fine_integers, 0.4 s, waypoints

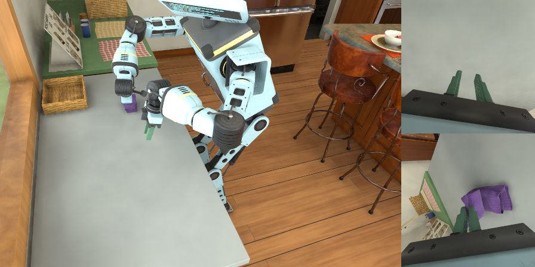R 471 -135 867, -15 -71 -69, 12 68 -72, 6. L 453 266 940, 26 -1 -97, 3 100 0, 30. Base. Camera 596 1180 1741, -28 -70 -65, -94 33 5
47137,-13510,86720,-2641,-27995,11975,622,45348,26587,94019,395,28821,-51,2998,0,0,0

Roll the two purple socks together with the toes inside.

47340,-12353,86159,-2354,-27203,13662,544,45347,26580,94010,396,28822,-58,2998,-6,-8,1
